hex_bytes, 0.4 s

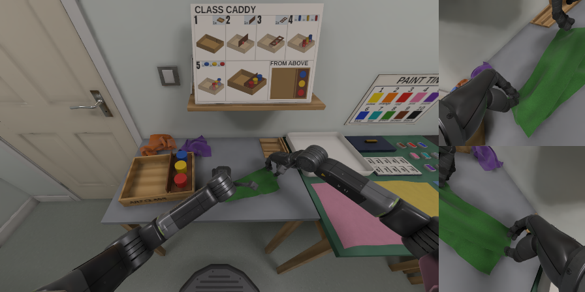R 243 571 421, 0 100 1, -43 -2 90, 22, tips 15 28 124, 24 65 125, 7 65 125, -10 40 66, -22 39 60. L 26 589 368, 0 99 11, -4 11 -99, 0, tips 14 -35 125, 24 -46 124, 8 -49 127, -10 -43 56, -22 -42 51. Base. Head 0 42. Camera 612, 0 70 72, 100 0 0

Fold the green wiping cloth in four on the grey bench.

8037FD879800800800C5A800800800800800800800800800800800800800800800800800800800800800FFF800800800800800800800800800800800800800800800800800800800800
